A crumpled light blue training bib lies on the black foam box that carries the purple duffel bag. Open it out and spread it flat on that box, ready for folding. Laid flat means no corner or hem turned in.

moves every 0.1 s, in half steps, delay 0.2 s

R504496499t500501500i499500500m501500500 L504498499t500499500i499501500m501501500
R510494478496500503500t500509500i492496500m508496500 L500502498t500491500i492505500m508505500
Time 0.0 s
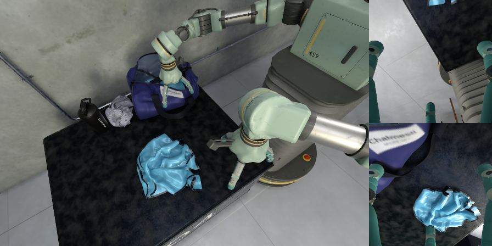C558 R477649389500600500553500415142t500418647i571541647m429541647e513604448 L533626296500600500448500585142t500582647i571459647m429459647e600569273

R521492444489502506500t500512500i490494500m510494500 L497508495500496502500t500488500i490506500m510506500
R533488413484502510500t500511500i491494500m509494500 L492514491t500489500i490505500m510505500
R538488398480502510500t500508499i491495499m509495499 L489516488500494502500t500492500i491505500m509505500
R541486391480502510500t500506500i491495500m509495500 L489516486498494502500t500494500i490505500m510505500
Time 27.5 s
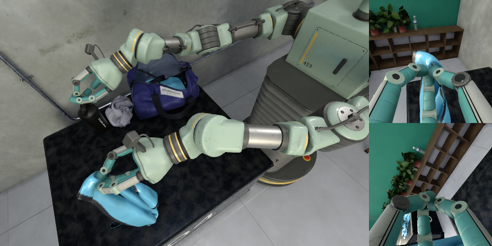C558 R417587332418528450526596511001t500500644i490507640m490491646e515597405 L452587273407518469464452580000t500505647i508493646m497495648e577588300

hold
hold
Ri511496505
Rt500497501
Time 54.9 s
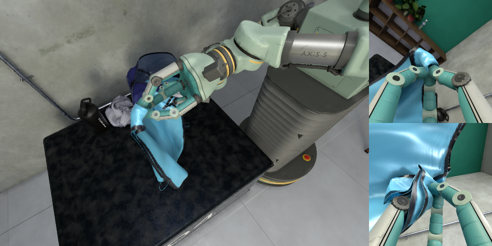C558 R472603343421478443481421558002t500498646i512497647m510507640e523643440 L478563299412514454475405518000t500505647i505491646m496496648e595546300

R428500507484462462500t500525480i458489465m514476478 L481550467472512483500e485532487
R426502505484462462500t500517486i469499477m505476486 L478552466472512483500e483532489
R422504500484464461500 L476554464470514484500e481536490
R420506496485466458500t500513489i469500476m502477489 L473556461466514485500
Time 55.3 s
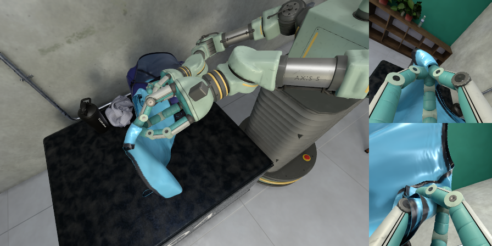C558 R460604344431488428452433557021t500513638i502483638m525508630e520634450 L474572294410516458469412535000t500505647i505491646m496496648e594551296

R420510488487470460500m503477489 L471556459464514485500
R419510484489476459500 L469554458464514485500
R420512478492482461500 L465552460464514485500
R419512472494486462500i468501476e475374419 L463552459462514483500
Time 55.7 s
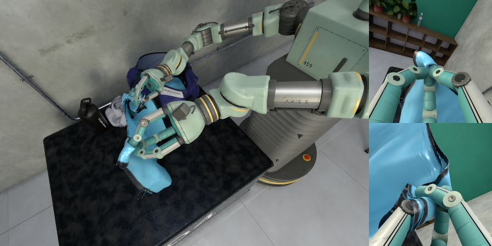C558 R447607342444496417428452550023t500514638i502482638m526507630e516621452 L469582288409516462464423553000t500505647i505491646m496496648e591556295

R420512472497490464500m502477489 L463550461462514485500
R427514472499492467500 L468546464465514487500e468568503
R433512475500494469500 L470542465469512488500e469574500
R450506478499494476500 L478534472474510491500e474564503
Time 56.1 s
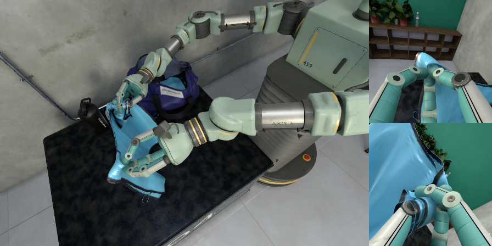C558 R433611337452504412416471545024t500515637i502482639m527506630e511601442 L462591282407517466463440571000t500505647i505491646m496496648e587564295

R472498485 Le480546504
hold
L504498499
R505498503502502500500i468501476
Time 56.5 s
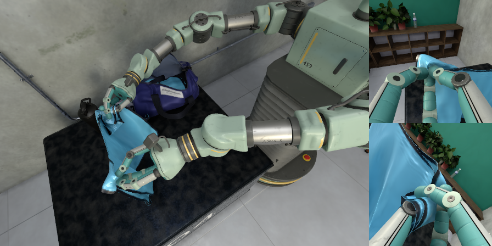C558 R425612333456509411411482542025t500515638i502482638m527506630e511594424 L457596277407518469464452580000t500505647i504491646m496496648e583573295

R506498501
Li469524467
Li471521469
hold
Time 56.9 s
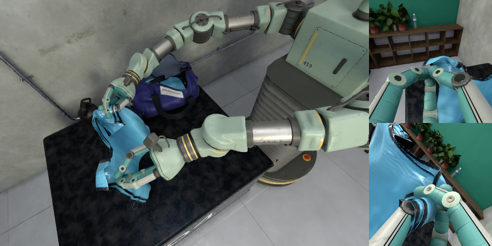C558 R425612334455510411411482543025t500515638i501481638m528506629e511594423 L457596277407517469465452580000t500504647i503494644m495497649e583574294

hold
R509496502 Lt500479486i481515484m527516476
R511496502 L506498501
Lt500479485i481516483m528516475
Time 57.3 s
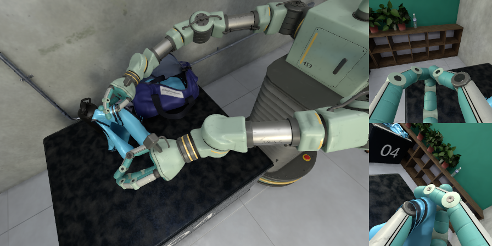C558 R425612334455510411411482543026t500516637i501481638m528506629e511594423 L457596277407517469465452580000t500504647i503494644m495497649e583574294

Lt500481486i483515484m526514477
Lt500483488i486513487m523512481
Lt500488492i492510492m517509487
L506498501t500495496i501505498m508504494
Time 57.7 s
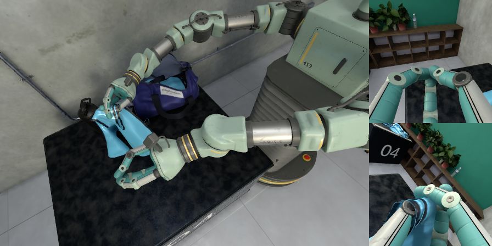C558 R425612334455510411411483543026t500515637i501481638m528506629e511593424 L457596277406517469465452580000t500505647i503494644m494497648e583574294

Lt500498498i504503500m504502497
Lt500498498
Rt500510490
hold
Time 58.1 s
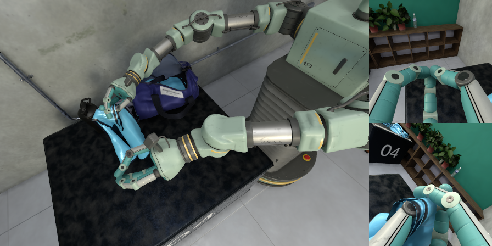C558 R425612334455510411411483543026t500516637i501481638m528505629e511593424 L458596277406517469465452580000t500507646i507495644m494496647e583574294

hold
Lt500503500i506498502m499500500
Lt500501500i503500502
hold
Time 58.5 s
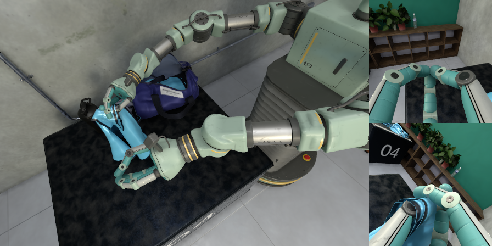C558 R425612334455510411411483543026t500516637i501481638m528505629e511593424 L458596277406517469465452580000t500507646i508495644m494496647e583574294

Lt500499500i499500501m501501500
Lt500498500i497501500
Lt500498500i497501500
Lt500502500i496501500
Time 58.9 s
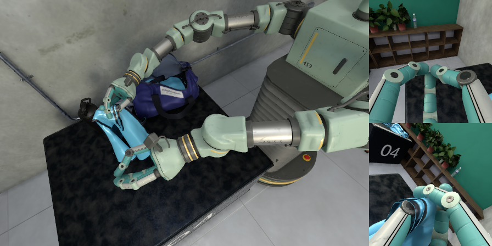C558 R425612334455510411411483543026t500515637i501481638m528505629e511593424 L458596277407517469465452580003t500509646i511495646m493495647e583574294

Rt500510491 Li496501500
Li496502500m502502499
Lt500497498i496502497m505503496
Lt500485491i482510486m520511485
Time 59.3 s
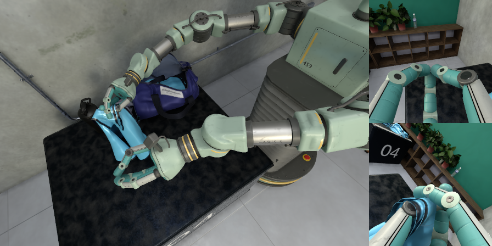C558 R425612334455510411411483543027t500516636i501481638m528505629e511593424 L458596277407517469465452580001t500510646i507496647m493496648e583574294

Lt500475483i471516472m531517471
Lt500478485i473515476m528516474
Lt500485491i481511485m521512483
Rt500511490 Lt500492496i488506492m513508491
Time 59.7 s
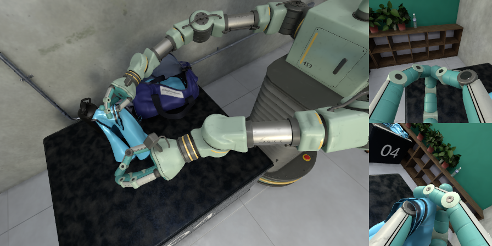C558 R425612334455510411411483543026t500516637i501481638m528505629e511593424 L458596277407517469465452580000t500507644i505498645m495498645e583574294

Lt500499499i497502498m505503497
Rt500511489 Lt500501500i500500499m501501499
hold
hold
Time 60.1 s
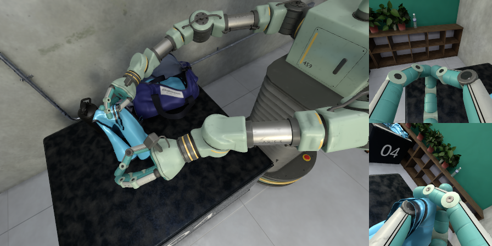C558 R425612334455510411411483543026t500515637i501481637m528505629e511593424 L458596277407517469465452580000t500509645i507498645m494497646e583574294

Rt500511490
hold
Lm502502498
hold
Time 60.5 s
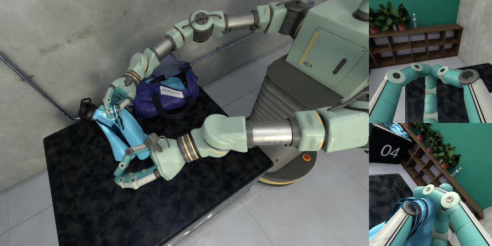C558 R425612334455510411411483543027t500517636i501480638m529505628e511593424 L458596277407517469465452580000t500509645i508497645m494497646e583574294

Li498501499
Lm503502499
Lt500498500i497501500m503503499
hold
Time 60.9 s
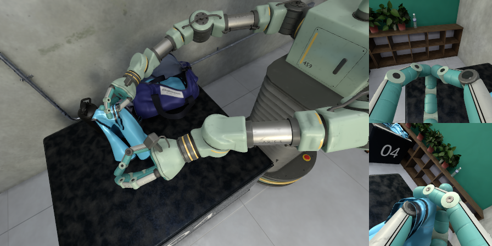C558 R425612334455510411411483543027t500516637i501480638m529505628e511593424 L458596277407517469465452580000t500509645i508497645m494497646e583574294

Li497501499
Lt500498499
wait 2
Li497501499
hold
Lt500497499i496501499m504503498
R516496497500498500500 L514502497504498499500t500498499i497500498m503503498
R542494485500494502500 L537512490517492492500t500506501i505496500m495498500
R568492473503490504500 L561524481530484486500t500518501i515490501m483491501
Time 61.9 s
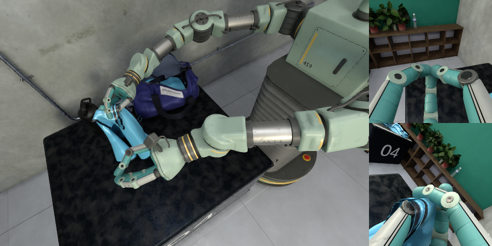C558 R425612334455510411411483543027t500516637i500480637m529505628e511593424 L458596277407517469465452580000t500509646i507497646m494497646e583574294

R589490465503486504500 L579534475539480482500t500521500i521487501m477488500
R597488463503484505500 L585538476543478481500t500517500m481489500
R598488463503484504500 L584540474545478480500
R596490461505484505500 L583540475545478478500m496497500
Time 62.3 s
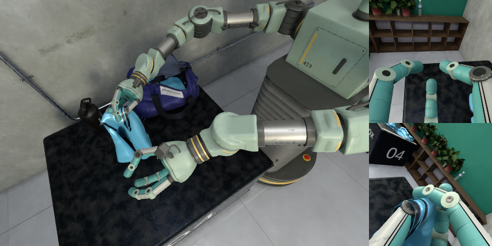C558 R435612329460511409409481537027t500516637i500480637m529505628e511592429 L466601274411529465455443568036t500527646i522487647m477489647e588569290

R595492464505484505500 L583540475545478478500
R595492464505484505500 L583542476545476478500m500499500e537496462
R594492470503484505500 L582542481545474478500
R593492474503484505500 L579546486544472476500m501499500
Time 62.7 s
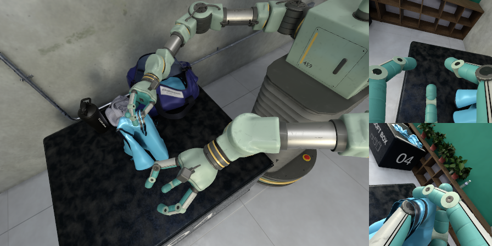C558 R451611323468512406407477529027t500516637i500480637m529505628e511590435 L480608270420548464440434546050t500533647i528484647m471485647e595564284

R588496483503484505500 L576548490542472477500
R584496493505484505500 L571550497540470477500
R580498500506484507500 L566552503538468476500
R578498504506482507500i470503478 L563554507537464474500
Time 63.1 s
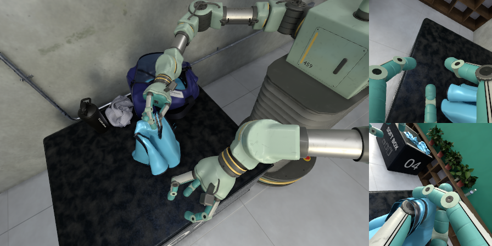C558 R465610319476513404406474520027t500516637i500480637m529505628e511590438 L493617267433566467427435519050t500533647i529483647m471484647e601563278

R574500511504484509500 L558556512535464474500
R571500516504484509500 L554558515535462474500
R567500519504484509500 L553558518533462473500
R564500521506484509500 L553558518531462473500
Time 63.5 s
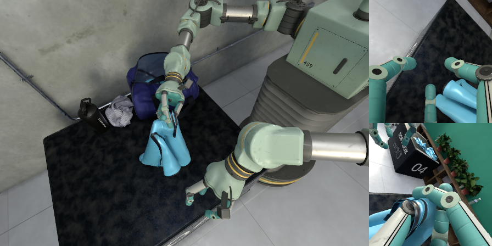C558 R478611320484515402405469511027t500516637i500480637m529505628e511589443 L503627269449581471417445491050t500533647i529483647m471484647e602564277

R566502523506484507500 L551558520531464473500
R566500523504484507500 L551560520531462473500
R566502523504484507500 L551560520533462473500
R564502523504484509500 L551560520531462473500
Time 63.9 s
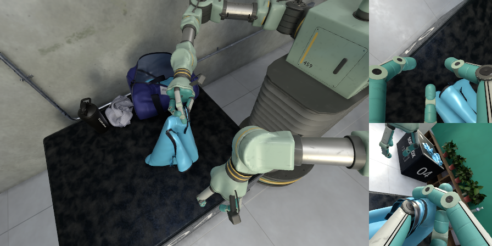C558 R489611324492517402406465502027t500516637i500480637m529504628e512587448 L511637272468592478415462464050t500533647i529483647m471484647e600567278

R564500523506484509500 L551560520531462473500
R559500520506484509500 L546554517530466475500
R542500514 L533536511
L518516506511488492500
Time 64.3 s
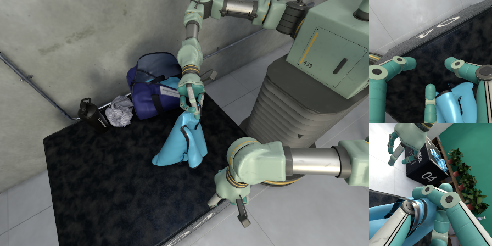C558 R499612327499520402409460493027t500516637i500480637m529504628e514585452 L520648275487599490421483441050t500533647i529483647m471484647e597572277

L509504502
hold
R504496499
R504496499
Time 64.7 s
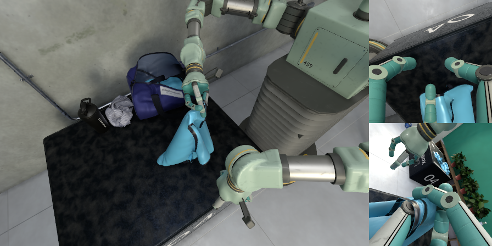C558 R503612329502521402410459489028t500516637i500480637m529504628e514583454 L523651277492600496425492434050t500533647i529483647m471484647e597575277

hold
L502496500
R502498498 L502496498
hold
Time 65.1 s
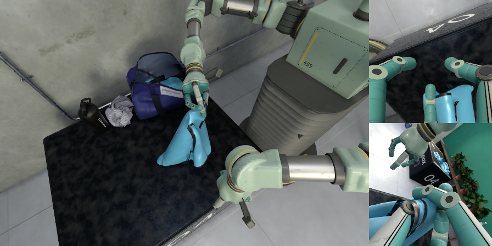C558 R503612329503521402410459489028t500516637i500480637m529504628e514583454 L523651277493600496425492434050t500533647i529483647m471484647e596575277

L502498500
hold
R502496500
hold
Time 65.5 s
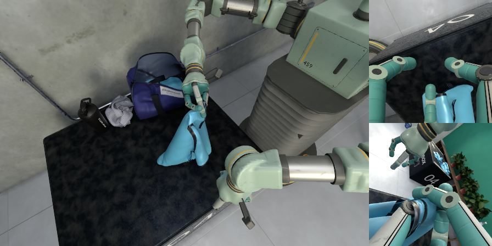C558 R503612328503521402410459489028t500516637i500480637m529504628e514583454 L523651276493600496425492434050t500533647i529483647m471484647e596576277

hold
hold
hold
hold
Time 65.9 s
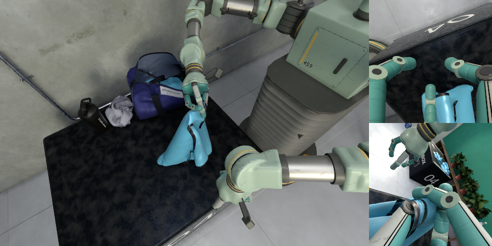C558 R502612328503521402410459489028t500516637i500480637m529504628e514583454 L523651276493600496425492434050t500533647i529483647m471484647e596576277

hold
hold
hold
hold
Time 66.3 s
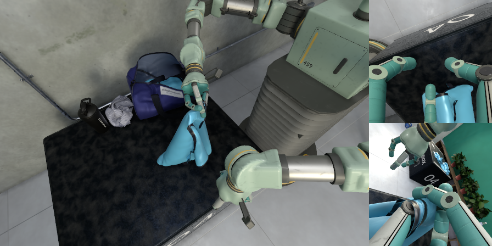C558 R502612328503521402410459489028t500516637i500480637m529504628e514583453 L523651276493600496425492434050t500533647i529483647m471484647e596576277

hold
hold
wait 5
R517510515501498504500
R535524531503494505500
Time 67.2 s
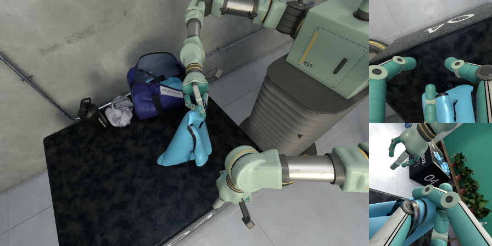C558 R502612328503521402410459489028t500516637i500480637m529504628e514583453 L523651276493600496425492434050t500533647i529483647m471484647e596576277

R548536543506492509500
R551538549508492509500
R553540548508490509500
R553538548508490509500
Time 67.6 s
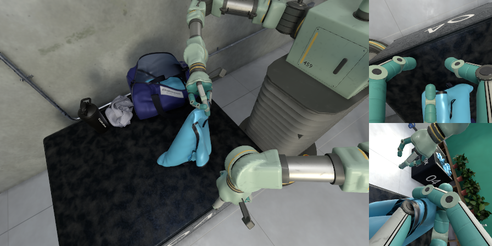C558 R507617333505523403411456485028t500516637i500480637m529504628e515585457 L523651276493600496425492434050t500533647i529483647m471484647e596576277

R553540548508490511500
R553540548508492511500
R553540548508492511500
R553538548508490509500
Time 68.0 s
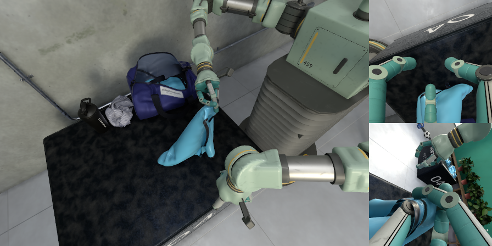C558 R516624341508528404415452479028t500516637i500479637m529504628e517586464 L523651276493600496425492434050t500533647i529483647m471484647e596576277

R553538546508490509500
R550536545508490509500
R537526531
hold
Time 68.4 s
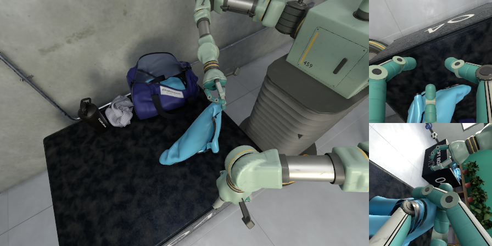C558 R524631349511532406418449473028t500516637i500479637m529504628e519588470 L523651276493600496425492434050t500533647i529483647m471484647e596576277

hold
hold
R504498499
hold
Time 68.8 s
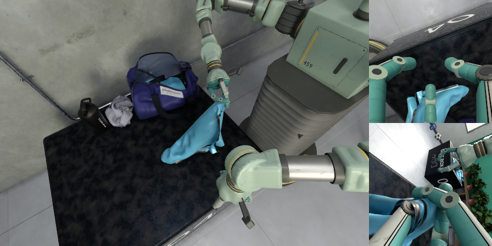C558 R527633352512534407420448470028t500516637i500479637m529504628e520588473 L523651276493600496425492434050t500533647i529483647m471484647e596576277

hold
hold
hold
hold
